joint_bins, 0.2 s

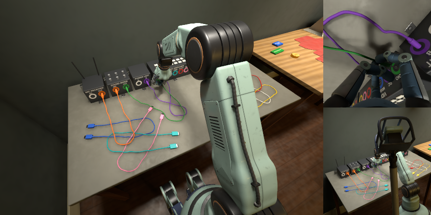R joints 7 31 81 4 47 -10, 594 -61 45, 19 1 -98, 98 3 19, 14, tips 0 28 103, 8 -1 130, -8 -1 130. Torso joints 166. Base. Camera 48 180 589, 56 -25 -79, -41 -91 0

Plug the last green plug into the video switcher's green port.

126 135 113 124 143 137 22 128 128 128 128 128 128 128 128 128 128 128 128 128
